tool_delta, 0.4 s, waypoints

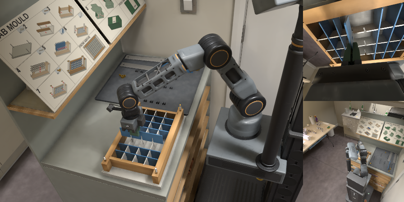R -155 848 766, 0 100 0, 33 0 94, 2. Base. Camera 968, -7 67 74, 99 10 0

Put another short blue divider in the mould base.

R499500531500500500498
